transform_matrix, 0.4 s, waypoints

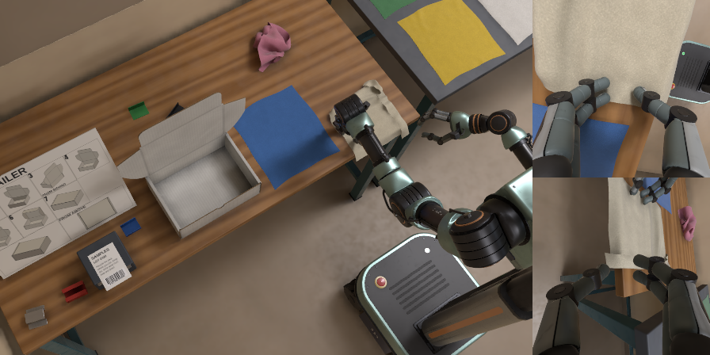R 441 -99 858, 59 53 -61, 73 -2 68, 30, tips 0 -24 146, 12 23 146, -12 23 147. L 560 101 820, 2 -25 -97, -98 -17 2, 30, tips 0 24 145, 12 -23 146, -12 -22 146. Base. Camera 75 860 2476, 28 -25 -93, -55 -83 6
right matrix: -0.349 0.730 0.588 0.441 0.850 -0.017 0.526 -0.099 0.394 0.684 -0.615 0.858; gripper: 0.030; thumb: 0.000 -0.024 0.146; index: 0.012 0.023 0.146; middle: -0.012 0.023 0.147
left matrix: 0.172 -0.985 0.020 0.560 -0.953 -0.171 -0.250 0.101 0.249 0.024 -0.968 0.820; gripper: 0.030; thumb: 0.000 0.024 0.145; index: 0.012 -0.023 0.146; middle: -0.012 -0.022 0.146
base: 0.000 0.000 0.000

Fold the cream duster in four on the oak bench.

right matrix: -0.228 0.894 0.385 0.459 0.846 -0.015 0.534 -0.093 0.483 0.447 -0.753 0.856
left matrix: 0.174 -0.985 0.011 0.558 -0.952 -0.171 -0.252 0.101 0.250 0.033 -0.968 0.818; thumb: 0.000 0.025 0.145; middle: -0.012 -0.023 0.146
